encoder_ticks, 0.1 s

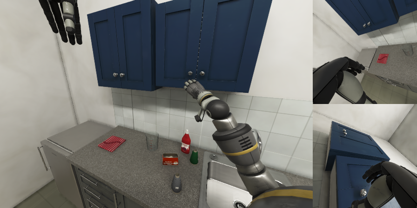R joints 17 45 21 121 18 -42 -27, 534 -475 1425, 74 -66 -13, 57 51 64, 50, tips 13 8 105, 18 71 106, 3 71 105, -10 71 102, -23 73 92. L joints 149 14 -97 77 -69 94 -117, 431 -23 1601, 0 0 -100, -100 0 0, 81, tips 13 10 103, 18 -89 104, 3 -89 105, -11 -90 102, -24 -88 86. Torso joints 390. Camera 121 -45 1538, 83 -46 -31, -48 -88 0
2247,2558,2283,3421,2249,1572,1738,50,13,8,105,18,71,106,3,71,105,-10,71,102,-23,73,92,3745,2209,948,2927,1266,3115,712,81,13,10,103,18,-89,104,3,-89,105,-11,-90,102,-24,-88,86,390

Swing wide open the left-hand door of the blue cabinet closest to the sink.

2362,2587,2214,3357,2258,1591,1711,51,13,8,105,18,72,106,3,70,105,-10,71,102,-23,73,92,3745,2208,948,2922,1267,3116,709,81,13,10,103,18,-89,104,3,-89,105,-11,-90,102,-24,-88,86,388
